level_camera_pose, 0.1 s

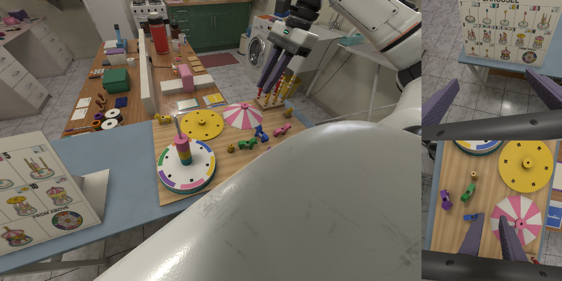R 184 265 446, -24 97 -8, -32 0 95, 28. L -433 146 -200, -39 76 52, 80 0 60, 128. Base. Head -37 52. Camera 497, 0 78 62, 100 0 0
R546566362476597492468500595028 L392536200461576552580500560128 B500500500 E500500

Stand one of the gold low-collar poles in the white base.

R556566376484599494469500595028 L392536200461576551580500560128 E501500
